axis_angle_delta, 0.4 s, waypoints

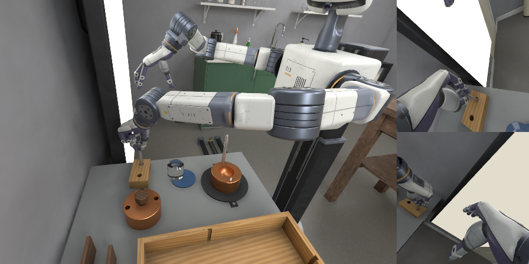R 636 -104 272, 0 0 -100, 100 0 0, 96, tips 15 -12 123, 21 106 124, 4 106 125, -13 107 122, -28 104 102. L 703 58 116, 0 0 -100, -64 77 0, 2, tips 15 -39 124, 24 -55 126, 6 -55 125, -9 -40 59, -20 -38 55. Camera 655 618 529, -22 -81 -54, -97 22 7

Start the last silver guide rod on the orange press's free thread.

right position: 0.0 0.0 0.0
left position: -0.8 0.3 7.4; rotation: -0.04 -0.17 0.98 2.8; gripper: 0.0; thumb: 0.2 -1.6 -0.6; index: -0.2 0.9 -0.4; middle: 0.0 0.6 -0.3; ring: 0.0 0.0 0.0; little: 0.1 0.0 0.0
